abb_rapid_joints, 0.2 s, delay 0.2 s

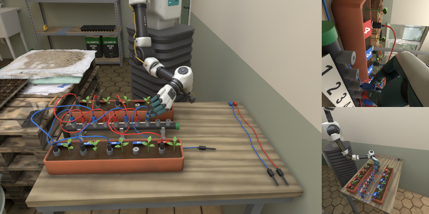R joints 10 10 74 -60 -81 34, 393 -477 104, -47 -67 -57, 74 -65 17, 0, tips 15 36 123, 16 57 125, 6 45 62, -10 42 56, -22 42 51. Torso joints 439. Base. Camera 922 -945 586, -60 60 -53, 70 71 1
MoveAbsJ [10.0,10.1,73.6,-59.7,-81.0,34.0], vmax, fine, tool0;
g_MoveTo 0.3;
Set_thumb [14.9,35.9,123.2];
Set_index [15.9,57.0,125.5];
Set_middle [6.2,45.3,62.5];
Set_ring [-9.8,42.4,56.1];
Set_little [-21.7,41.6,50.7];
Set_torso [439.0];
Set_base [0.0,0.0,0.0];

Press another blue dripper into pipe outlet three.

MoveAbsJ [10.1,10.0,73.7,-60.4,-81.2,34.0], vmax, fine, tool0;
Set_thumb [23.7,65.5,108.9];
Set_index [23.0,25.7,108.5];
Set_middle [6.2,45.4,62.5];
Set_ring [-9.9,42.6,55.9];
Set_little [-21.3,41.6,50.6];
